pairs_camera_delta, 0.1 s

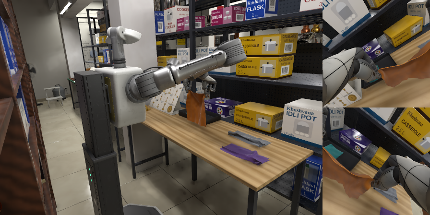R 310 -83 1362, 3 95 32, 85 -19 50, 0, tips 17 40 135, 19 53 135, 7 48 68, -11 47 60. L 201 -126 1531, 9 97 24, -83 20 -52, 0, tips 17 -43 135, 18 -54 135, 7 -49 68, -11 -47 60. Base. Camera 597, -6 -96 -28

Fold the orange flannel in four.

R: position x=+0 y=+1 z=-1 rotation rx=-0.1 ry=-0.5 rz=-0.1 thumb thumb_x=+3 thumb_y=+28 thumb_z=-11 index index_x=+4 index_y=-24 index_z=-12 middle middle_x=+0 middle_y=+0 middle_z=+0 ring ring_x=+0 ring_y=+0 ring_z=+0 | L: position x=+0 y=-1 z=-1 rotation rx=+0.3 ry=+0.6 rz=+0.3 thumb thumb_x=+3 thumb_y=-27 thumb_z=-11 index index_x=+5 index_y=+24 index_z=-12 middle middle_x=+0 middle_y=+0 middle_z=+0 ring ring_x=+0 ring_y=+1 ring_z=+0 | base forward=+0 left=+0 turn_left=+0.0
